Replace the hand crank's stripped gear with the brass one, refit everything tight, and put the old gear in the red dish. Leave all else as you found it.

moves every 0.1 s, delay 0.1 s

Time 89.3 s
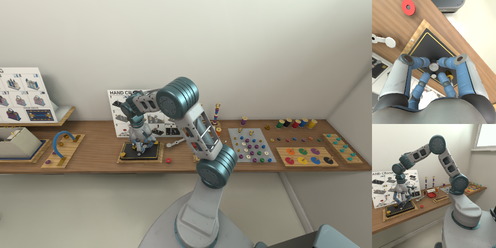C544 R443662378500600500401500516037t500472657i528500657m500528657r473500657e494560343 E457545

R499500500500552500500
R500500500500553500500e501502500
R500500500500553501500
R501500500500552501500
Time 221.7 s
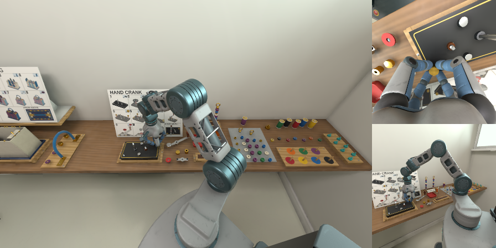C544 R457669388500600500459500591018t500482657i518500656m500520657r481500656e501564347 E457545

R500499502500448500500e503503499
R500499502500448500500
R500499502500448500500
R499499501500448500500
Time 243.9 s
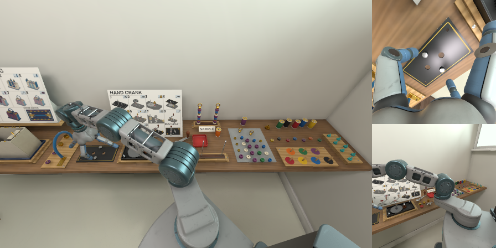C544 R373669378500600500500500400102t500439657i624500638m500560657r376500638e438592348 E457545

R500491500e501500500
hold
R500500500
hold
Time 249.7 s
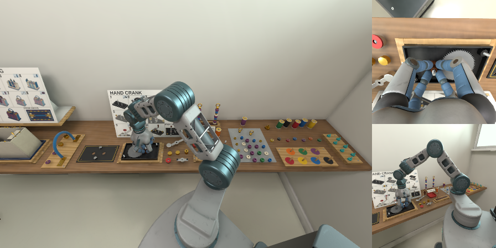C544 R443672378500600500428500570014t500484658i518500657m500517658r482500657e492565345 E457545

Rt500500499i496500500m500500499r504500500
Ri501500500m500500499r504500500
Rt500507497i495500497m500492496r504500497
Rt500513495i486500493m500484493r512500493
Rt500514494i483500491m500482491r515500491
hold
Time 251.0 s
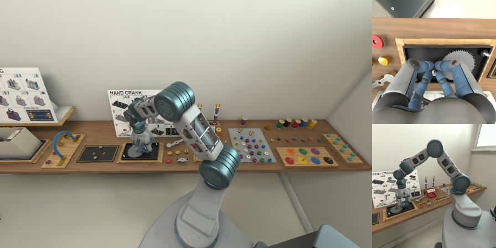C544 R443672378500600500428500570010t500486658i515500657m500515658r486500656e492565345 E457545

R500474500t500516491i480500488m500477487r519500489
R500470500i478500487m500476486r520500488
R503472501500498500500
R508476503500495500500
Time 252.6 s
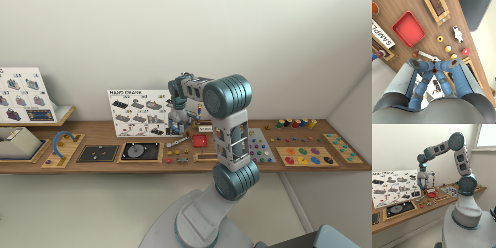C544 R495646392500600500403500474009t500486658i515500657m500515658r486500656e527553334 E457545

R547498513501473500500
R540499511501477500500
R531499509500482499500
R522499506500487499500
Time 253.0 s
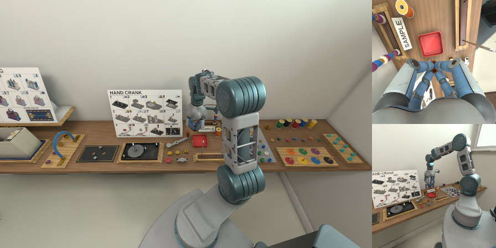C544 R513646397499600500418499442009t500486658i515500657m500515658r486500656e535553334 E457545

R513500504500492499500
R506500502i478501487m501476486r519501489
Ri478501487m501476486r519501489
R500500500501500500500i478501487m501476486r519501489
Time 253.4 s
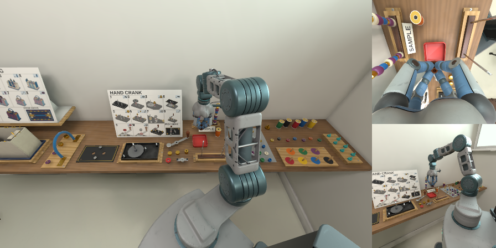C544 R522645400500600499429500429009t500486658i515500657m500515658r486500656e537554334 E457545

Ri478501487m501476486r519501489
Ri478501487m501476486r519501489
R499499500i478501487m502476486r519501489
Ri478501487m502476486r519501489
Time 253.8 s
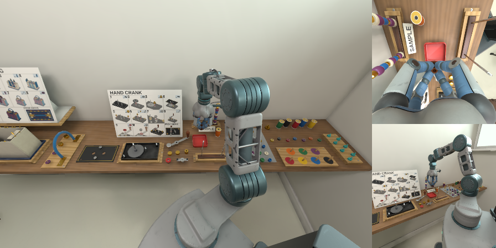C544 R522646400500600500430500429009t500486658i515500657m500515658r486500656e537554334 E457545

Ri478501487m502476486r519501489
Ri478501487m502476486r519501489
Ri478501487m502476486r519501489
R500506499i478501487m502476486r519501489
R500516499i478501487m502476486r519501489
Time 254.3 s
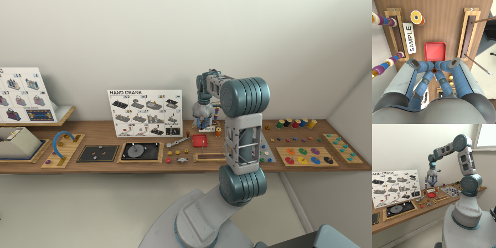C544 R522646400500600500429500429009t500486658i515500657m500515658r486500656e537554334 E457545

R500527498i478501486m502476486r519501489
R499535497t501515492i478501486m502476486r519501489e499510510
R499538496i478501487m502476486r519501489e499513511
R500538497i478501487m502476486r519501489
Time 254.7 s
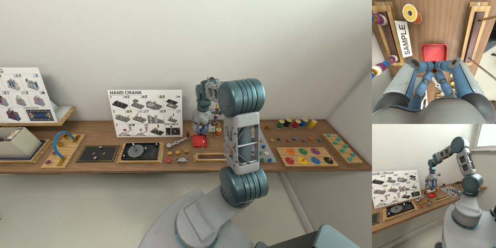C544 R522658399500600500430500429009t500486658i515500657m500515658r486500656e536556337 E457545

R500534499i478501487m502476486r519501489
R500529500i478501487m502476486r519501489
R500521500i478501487m502476486r519501489
R500515500i478501487m502476486r519501489
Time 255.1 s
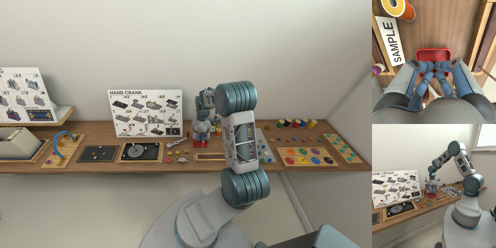C544 R522672398500600500429500429009t500486658i515500657m500515658r486500656e535561343 E457545

R499508500t501515492i478501487m502476486r519501489
R500503500t501515492i478501487m502476486r519501489
Rt501515492i478501487m502476486r519502489
Rt501515492i478502487m502476486r519502489
Rt501515492i478502487m502476486r519502489
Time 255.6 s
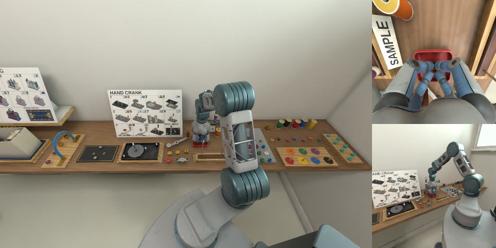C544 R522675398500600500430500429011t500486658i516500657m500516658r485500657e535563345 E457545

Rt500508496i488501494m501487494r510501495
Rt500501500i501500500m500501500r501500500
Rt500498500i502500500m500502500r498500500
Rt500496500i504500500m500504500r496500500
Rt500491499i508500499m500507499r491500499
Rt500491499i508500500m500507499r491500500
Rt500495500i503500501m500504500r495500501
Ri500500501r499500501
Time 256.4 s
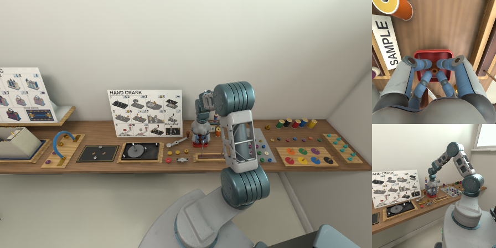C544 R522675398500600500429500429026t500477657i523500657m500523657r478500656e535563345 E457545

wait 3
E493500
E472500
E442500
E410501
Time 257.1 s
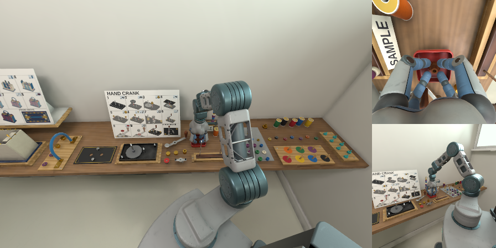C544 R515675399500600500432500427029t500476658i523500658m500524658r477500657e530563346 E455545

E383502
E365502
E358502
E364502
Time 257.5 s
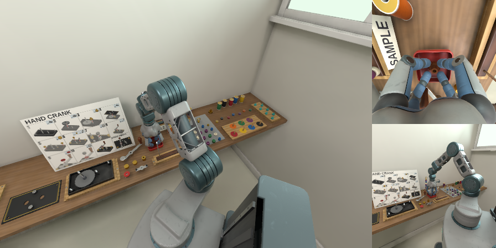C545 R439675389500600500472500404029t500476658i523500658m500524658r477500657e476563348 E428545

E381501
E408501
E443501
hold
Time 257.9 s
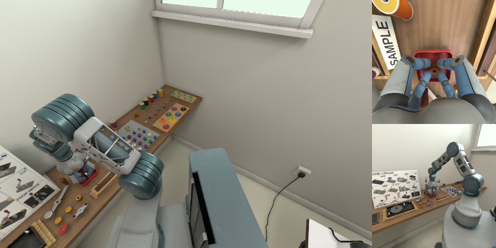C545 R367675334500600500526500404029t500476658i523500658m500524658r477500657e420563319 E397546

hold
hold
hold
hold
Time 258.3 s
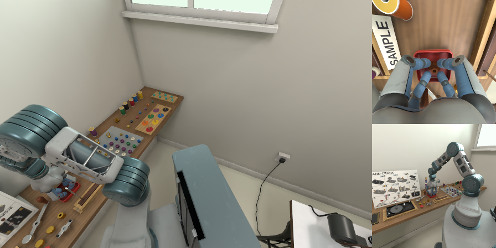C545 R358675321500600500536500407029t500476658i523500658m500524658r477500657e412563311 E391546

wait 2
E512500
E536499
E568499
E599499
E624498
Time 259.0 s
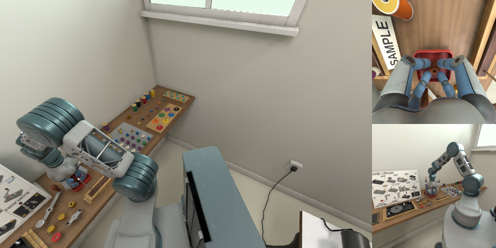C545 R371675339500600500523500403029t500476658i523500658m500524658r477500657e423563322 E399546

E639498
E642498
E632499
E611499
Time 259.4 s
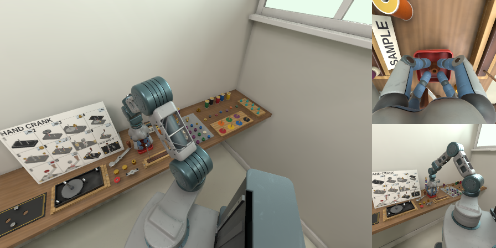C545 R450675392500600500466500406029t500476658i523500658m500524658r477500657e484563349 E432545

E581499
E547499
hold
hold
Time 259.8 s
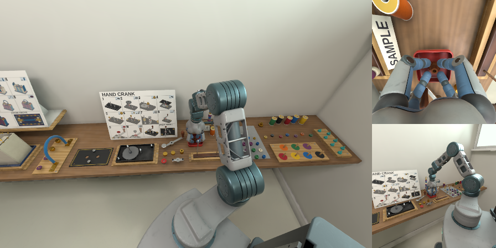C544 R517675399500600500431500427029t500476658i523500658m500524658r477500657e532563346 E455545

hold
hold
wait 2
R500489500
R500476500
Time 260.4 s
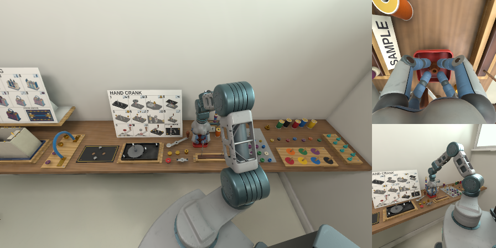C544 R522675398500600500430500429029t500476658i523500658m500524658r477500657e535563345 E457545

R500462500
R499453500
R500447500
R500446500499500500500
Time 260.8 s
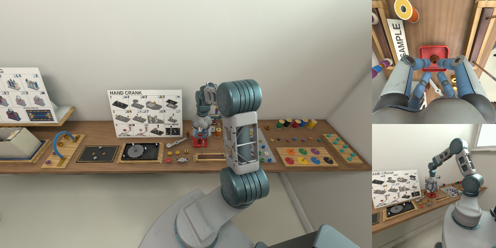C544 R521661398500600501430501429029t500476658i523500658m500524658r477500657e536557338 E457545

R500449500
R500455500
R500464500
R500473500
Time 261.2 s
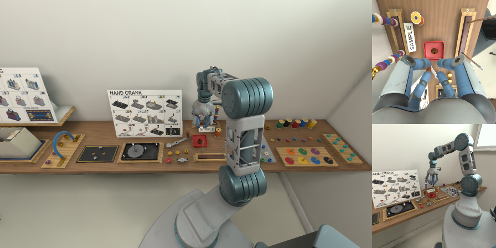C544 R521639398500600501430500429029t500476658i523500658m500524658r477500657e537552331 E457545

R500486500
R500496500
hold
hold
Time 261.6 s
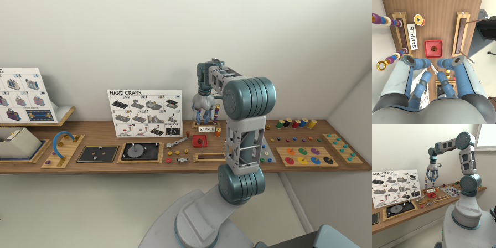C544 R521632398500600500430500429029t500476658i523500658m500524658r477500657e537551329 E457545

hold
B500500506
B500500517
B500500530
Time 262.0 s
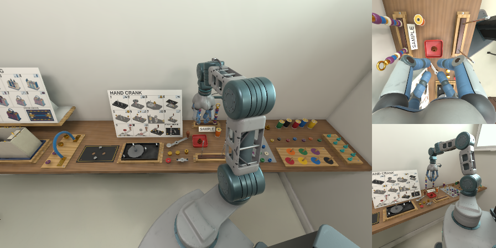C544 R521632398500600500430500429029t500476658i523500658m500524658r477500657e537551329 E457545

R499500500 B500500541
B500500550
R499500500 B500500559
B500500566
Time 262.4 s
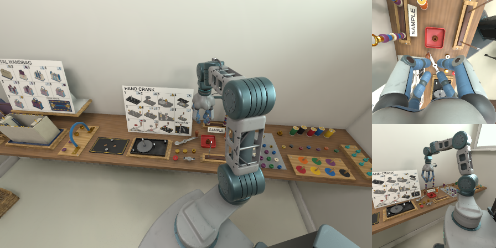C544 R521632398500600500430500429029t500476658i523500658m500524658r477500657e536551330 E457545

R499500500 B500500570
B500500573
B500500575
B500500575
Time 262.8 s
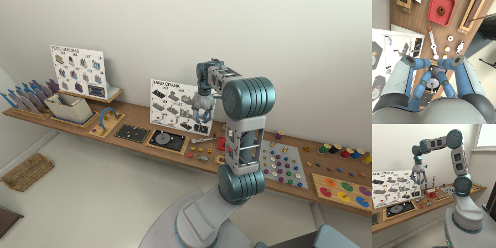C544 R521632398500600500430500429029t500476658i523500658m500524658r477500657e537551330 E457545

B500500572
B500500567
B500500561
B500500553
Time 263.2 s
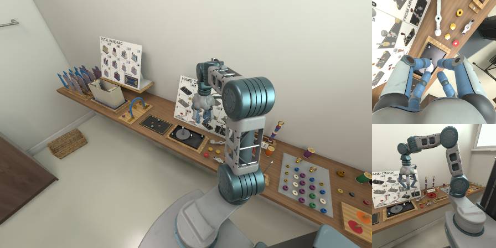C544 R521632398500600500430500429029t500476658i523500658m500524658r477500657e537551330 E457545

B500500543
B500500532
R501499500 B500500521
B500500509
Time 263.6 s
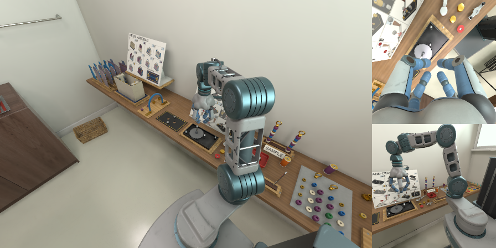C544 R521632398500600500430500429029t500476658i523500658m500524658r477500657e537551330 E457545

R501500500 B496500501
B486500499
B475500499
B465500499
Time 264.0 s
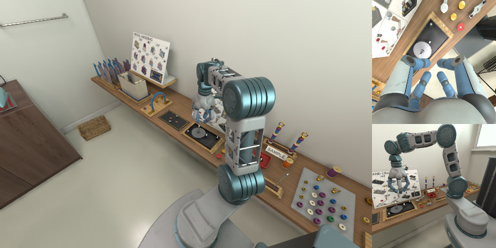C544 R522632398500600500430500429029t500476658i523500658m500524658r477500657e539551328 E457545

B455500500
B448500500
B442500500
B438500500
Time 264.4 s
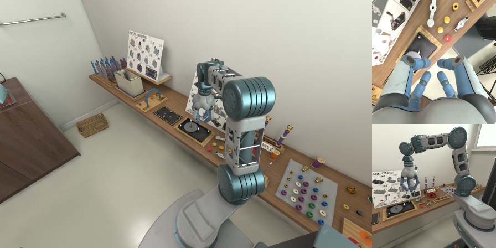C544 R521632398500600500430500429029t500476658i523500658m500524658r477500657e537551330 E457545

B436500501
B437500501
B439500500
B443500500
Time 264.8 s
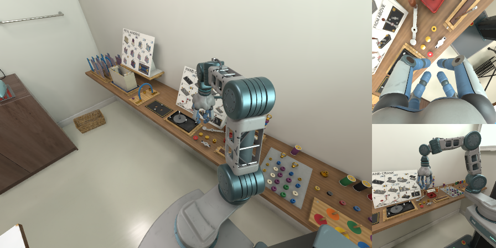C544 R521632398500600500430500429029t500476658i523500658m500524658r477500657e537551330 E457545

B450500500
B459500501
B468500500
B478500500
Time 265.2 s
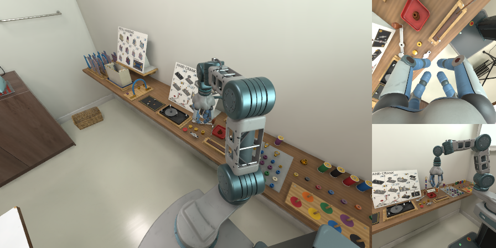C544 R521632398500600500430500429029t500476658i523500658m500524658r477500657e537551330 E457545

B490500500
B498500496
B500500487
B500500475
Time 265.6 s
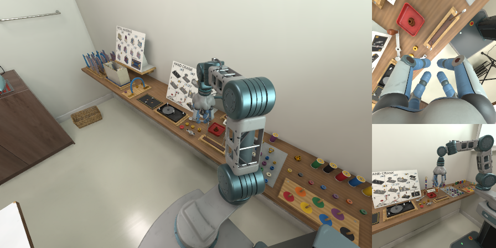C544 R521632398500600500430500429029t500476658i523500658m500524658r477500657e538551329 E457545

R502499499 B500500463
R501500500 B501500452
R501500500 B501500444
R501500500 B500500437
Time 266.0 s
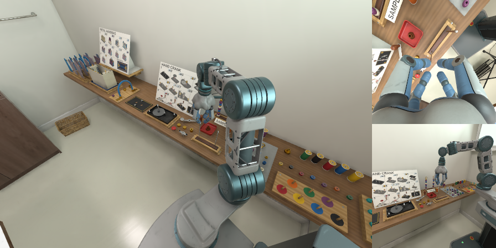C544 R522632398500600500430500429029t500476658i523500658m500524658r477500657e537551329 E457545

B500500431
B500500427
R500500500 B500500425
B500500425
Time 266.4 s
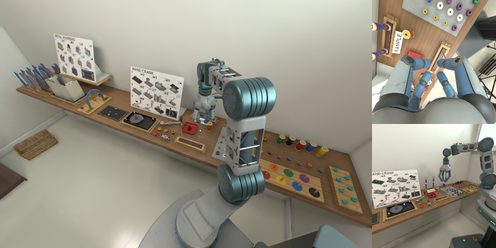C544 R522632398500600500430500429029t500476658i523500658m500524658r477500657e538551329 E457545

B500500426
B500500430
B500500435
B500500443
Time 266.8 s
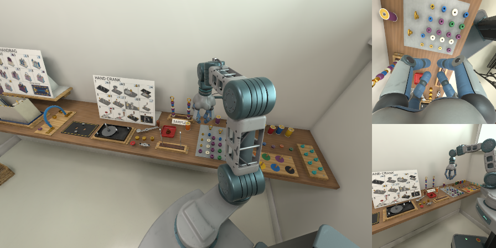C544 R522632398500600500430500429029t500476658i523500658m500524658r477500657e538551329 E457545

B500500452
B500500462
R499500500 B500500472
B500500484
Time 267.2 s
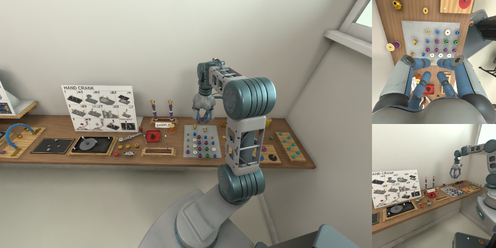C544 R522632398500600500430500429029t500476658i523500658m500524658r477500657e538551329 E457545

R498500500
hold
hold
hold
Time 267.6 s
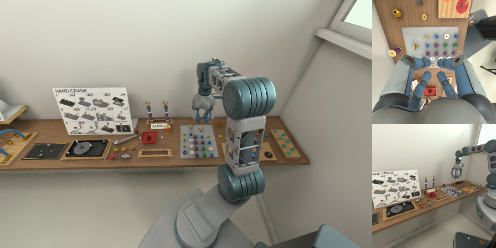C544 R521632398500600500430500429029t500476658i523500658m500524658r477500657e537551329 E457545

R508500508500509500500
R518501517501520500500
R527503526501530500500
R532505531501537500500
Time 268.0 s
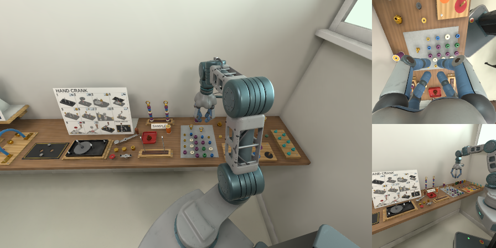C544 R525632402500600500420500439029t500476658i523500658m500524658r477500657e538552332 E457545

R535507535502541501500
R537510536502542501500
R538512535502542501500
R537516535502542501500
